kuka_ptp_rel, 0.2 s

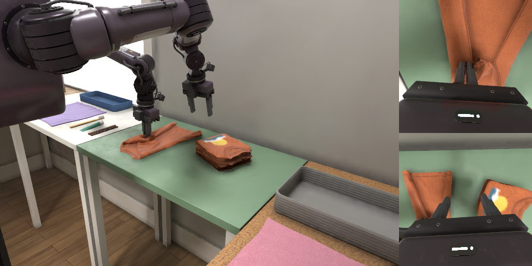R joints 103 17 -116 69 -64 8 139, 644 -117 142, 24 0 -97, 8 -100 2, 70. L joints 91 13 -116 76 -65 7 151, 522 64 26, -1 1 -100, -4 -100 0, 4. Torso joints 734. Base. Camera -192 -777 482, 72 58 -38, 63 -78 2

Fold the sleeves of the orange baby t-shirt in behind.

R: PTP_REL {A1 0.02, A2 0.05, A3 0.01, A4 0.09, A5 -0.01, A6 -0.03, A7 0.03}
L: PTP_REL {A1 1.92, A2 0.14, A3 1.14, A4 2.24, A5 -1.73, A6 0.61, A7 -0.80}
L: GRIP(6.5)
